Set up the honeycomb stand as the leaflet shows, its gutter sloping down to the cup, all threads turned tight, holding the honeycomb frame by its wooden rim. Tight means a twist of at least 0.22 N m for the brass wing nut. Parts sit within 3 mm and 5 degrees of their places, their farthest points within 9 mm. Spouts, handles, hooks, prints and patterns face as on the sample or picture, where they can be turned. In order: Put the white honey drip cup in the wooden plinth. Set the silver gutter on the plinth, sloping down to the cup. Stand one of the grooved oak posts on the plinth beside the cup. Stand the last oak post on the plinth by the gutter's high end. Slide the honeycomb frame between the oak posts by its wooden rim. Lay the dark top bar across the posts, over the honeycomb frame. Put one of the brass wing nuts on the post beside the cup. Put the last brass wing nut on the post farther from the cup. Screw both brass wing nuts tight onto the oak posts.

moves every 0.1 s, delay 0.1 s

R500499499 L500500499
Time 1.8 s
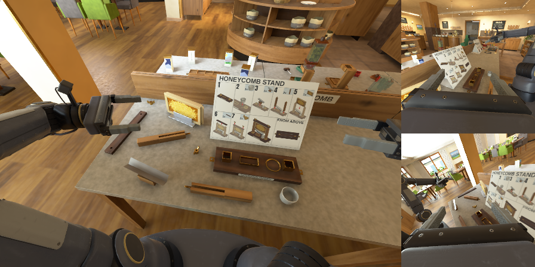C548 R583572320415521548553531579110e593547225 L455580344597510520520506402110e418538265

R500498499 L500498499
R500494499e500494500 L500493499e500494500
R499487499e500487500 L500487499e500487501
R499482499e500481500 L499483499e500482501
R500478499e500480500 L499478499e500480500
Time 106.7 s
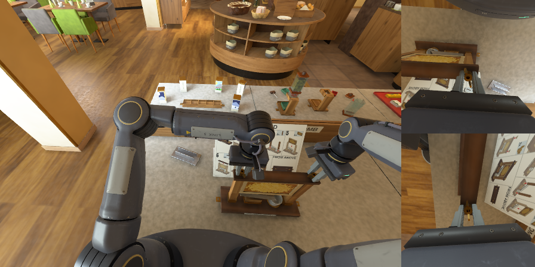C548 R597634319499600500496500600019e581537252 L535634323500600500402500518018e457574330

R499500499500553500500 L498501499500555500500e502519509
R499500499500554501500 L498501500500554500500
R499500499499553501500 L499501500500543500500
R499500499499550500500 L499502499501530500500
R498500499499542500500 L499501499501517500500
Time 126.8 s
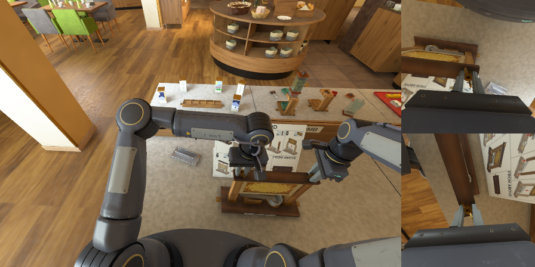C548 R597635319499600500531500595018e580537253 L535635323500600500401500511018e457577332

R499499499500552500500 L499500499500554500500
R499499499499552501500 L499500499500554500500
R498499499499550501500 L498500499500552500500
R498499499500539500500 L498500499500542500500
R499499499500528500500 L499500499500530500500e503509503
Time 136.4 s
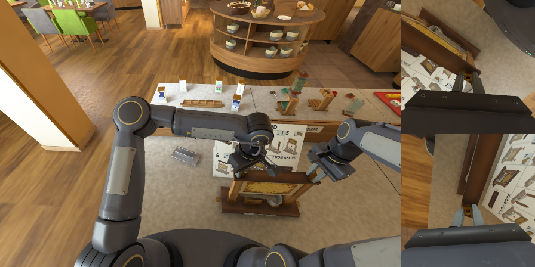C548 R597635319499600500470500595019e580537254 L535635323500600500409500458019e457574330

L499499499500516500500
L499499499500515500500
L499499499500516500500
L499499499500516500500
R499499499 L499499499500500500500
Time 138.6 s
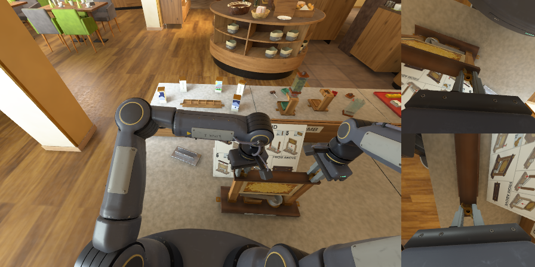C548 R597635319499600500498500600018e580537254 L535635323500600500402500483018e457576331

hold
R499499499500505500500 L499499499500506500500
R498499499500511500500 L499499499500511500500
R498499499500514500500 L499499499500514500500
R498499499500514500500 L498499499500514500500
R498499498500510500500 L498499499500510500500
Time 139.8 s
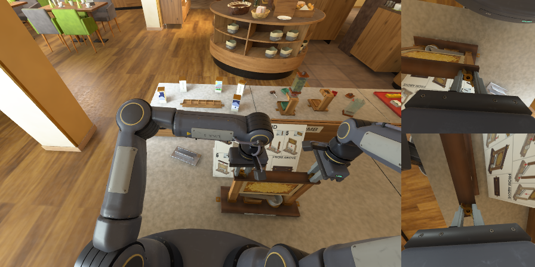C548 R597635319499600500517500599021e580537254 L535635323500600500400500502031e457577332

hold
hold
hold
hold
R499492499 L498493499
R500484498 L498484499
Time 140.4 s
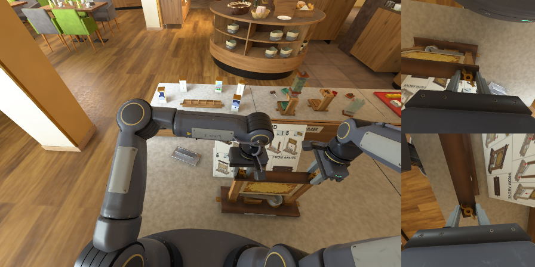C548 R597635319499600500518500598036e580537254 L535635323500600500400500503036e457577332

R504475497 L494475498
R511470496 L486470497
R526471492 L470472495
R541477488 L456477493
R545481487 L451482493e453490491
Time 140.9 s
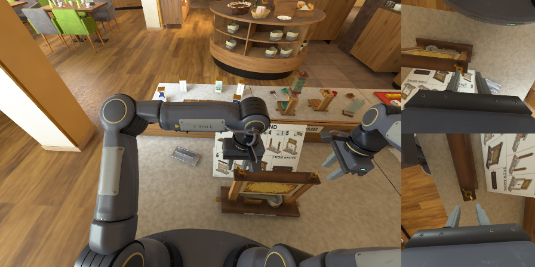C548 R606621317499600500518500598036e579536248 L526622322500600500400500503036e451571329

R539485488 L457485493e459494490
R527490492 L470490495
R515494495 L483495497
L494498498
R500499499 L498499499
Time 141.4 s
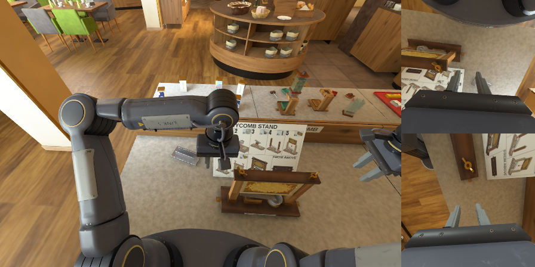C548 R622616313499600500518500598036e579537250 L510616320500600500400500503036e433567324

hold
hold
hold
hold
hold
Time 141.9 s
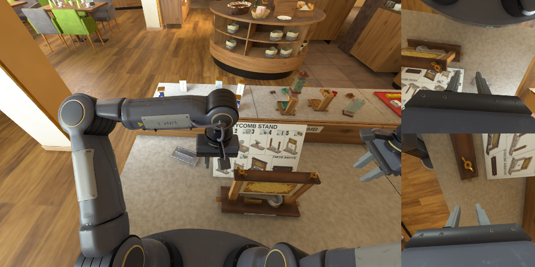C548 R622616313499600500518500598036e579536250 L510616320500600500400500503036e432567324

hold
hold
hold
hold
hold
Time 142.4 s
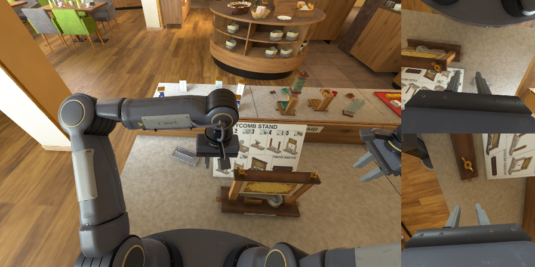C548 R622616313499600500518500598036e579536250 L510616320500600500400500503036e432567324

done
